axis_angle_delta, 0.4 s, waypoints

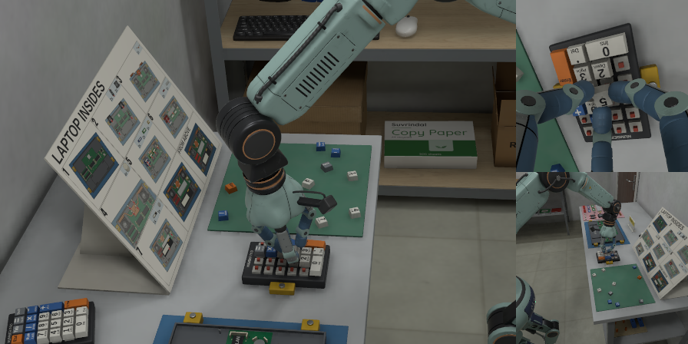R 483 230 57, -17 -14 -98, 73 65 -22, 15, tips 0 -16 147, 13 8 146, -14 8 146. Base. Camera 338 1250 960, 14 -80 -59, -99 -12 -8

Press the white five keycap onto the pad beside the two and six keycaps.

position: -0.1 0.2 -1.2; rotation: -0.04 0.11 -0.99 0.9; gripper: 0.1; thumb: 0.0 0.2 -0.1; index: -0.2 -0.2 -0.1; middle: 0.3 -0.2 -0.2
base: 0.0 0.0 0.0
